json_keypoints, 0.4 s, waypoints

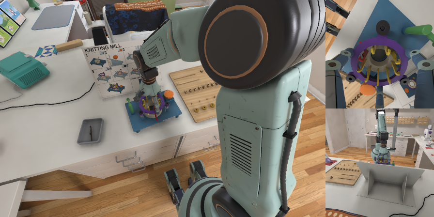R 438 130 124, -1 1 -100, 98 18 0, 125, tips 0 -72 147, 61 35 147, -60 35 147. Camera 50 189 642, 53 -16 -83, -30 -96 0
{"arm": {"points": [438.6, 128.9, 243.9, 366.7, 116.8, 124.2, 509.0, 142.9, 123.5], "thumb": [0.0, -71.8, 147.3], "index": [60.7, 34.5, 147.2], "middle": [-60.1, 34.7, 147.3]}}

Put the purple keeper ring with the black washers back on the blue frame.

{"arm": {"points": [438.6, 129.0, 234.1, 374.2, 118.2, 114.4, 501.7, 141.7, 113.8], "thumb": [0.0, -53.9, 149.2], "index": [37.5, 20.0, 149.1], "middle": [-37.1, 21.2, 149.0]}}
